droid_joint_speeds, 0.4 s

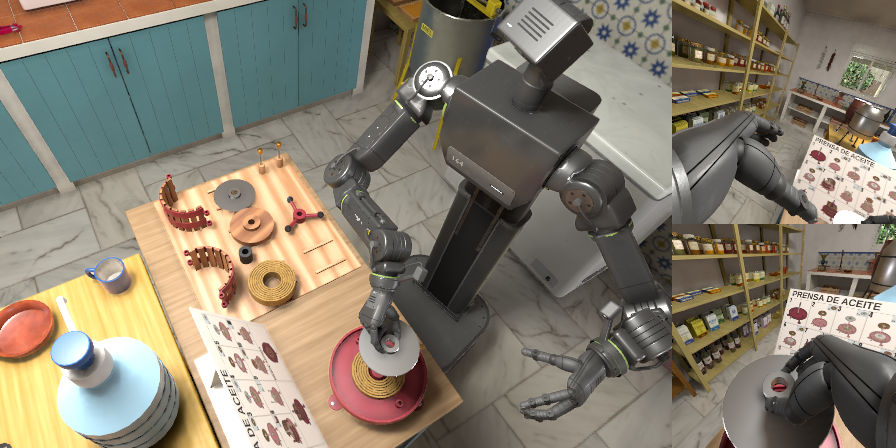R joints 50 11 -59 98 26 -66 84, 541 123 1044, 2 64 -77, 100 -2 0, 18, tips 13 19 104, 12 62 105, 6 38 52, -8 36 47, -18 35 43. L joints -1 53 32 125 71 -61 64, 486 346 1217, 49 -73 -49, -86 -49 -12, 81, tips 13 10 103, 18 -89 104, 3 -89 105, -11 -90 102, -24 -88 86. Torso joints 806. Base. Camera 913 269 1960, -44 -39 -81, -73 68 6

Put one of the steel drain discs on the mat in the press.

[-0.15, 0.01, -0.05, -0.09, -0.13, 0.21, -0.02, 0.96, 0.000, 0.000, 0.000, 0.000, 0.000, 0.000, 0.000, 0.000, 0.000, 0.000, 0.000, 0.000, 0.000, 0.000, 0.000, 0.00, 0.00, 0.00, 0.00, 0.00, 0.00, 0.00, 0.00, 0.000, 0.000, 0.000, 0.000, 0.000, 0.000, 0.000, 0.000, 0.000, 0.000, 0.000, 0.000, 0.000, 0.000, 0.000, 0.000, 0.000, 0.000, 0.000]
